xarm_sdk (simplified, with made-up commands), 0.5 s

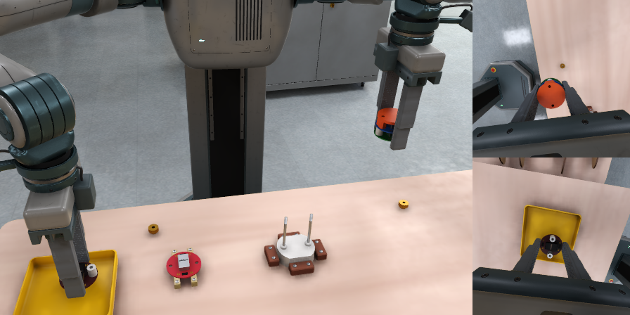R 688 -259 37, 0 -1 -100, -100 -10 0, 52. L 501 251 134, -1 0 -100, 99 10 -1, 52. Camera 1161 -69 532, -83 7 -55, 8 100 0
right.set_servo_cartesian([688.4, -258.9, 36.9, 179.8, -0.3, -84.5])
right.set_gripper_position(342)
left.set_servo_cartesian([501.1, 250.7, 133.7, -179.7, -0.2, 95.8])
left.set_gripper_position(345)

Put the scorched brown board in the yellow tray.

right.set_servo_cartesian([688.3, -259.3, 23.2, 179.9, -0.3, -84.5])
right.set_gripper_position(276)
left.set_servo_cartesian([501.0, 250.8, 134.0, -179.7, -0.2, 95.8])
left.set_gripper_position(279)
